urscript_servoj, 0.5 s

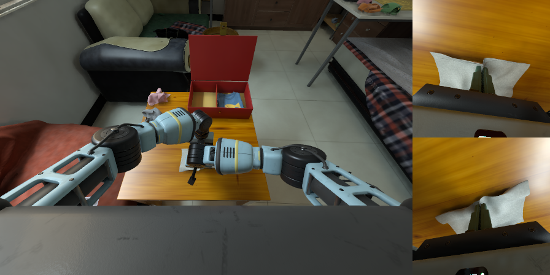R joints 85 6 -95 82 43 -76 88, 448 30 568, 19 0 -98, 7 100 1, 2. L joints 94 0 -97 46 80 -73 -135, 534 23 569, -15 1 -99, -7 -100 0, 3. Torso joints 331. Base. Head 0 58. Camera 207 0 1217, 53 0 -85, 0 -100 0
servoj([1.4804, 0.1064, -1.6609, 1.4239, 0.7447, -1.3264, 1.5346]) # right
rq_move(251) # right
servoj([1.6461, -0.0037, -1.6883, 0.8066, 1.3922, -1.2674, -2.3535]) # left
rq_move(249) # left
set_torso([0.331])
set_base([0.000, 0.000, 0.0000])
set_head([-0.0008, 1.0139])

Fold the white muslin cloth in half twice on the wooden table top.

servoj([1.5043, 0.1217, -1.6364, 1.4862, 0.7634, -1.3808, 1.5445]) # right
rq_move(250) # right
servoj([1.6795, 0.0366, -1.6722, 0.9009, 1.3934, -1.3095, -2.3073]) # left
rq_move(252) # left
set_base([0.000, 0.000, -0.0001])
